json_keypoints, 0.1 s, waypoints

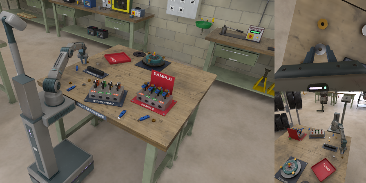R 729 322 993, 16 7 -98, 43 -90 1, 34. Base. Camera -781 -1297 2050, 72 42 -55, 54 -84 6
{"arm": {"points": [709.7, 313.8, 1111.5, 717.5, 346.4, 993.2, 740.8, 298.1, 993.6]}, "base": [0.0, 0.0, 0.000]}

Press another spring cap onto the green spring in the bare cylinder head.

{"arm": {"points": [685.4, 262.1, 1161.8, 694.3, 289.0, 1043.3, 712.3, 250.9, 1043.5]}, "base": [0.3, 0.0, 0.001]}
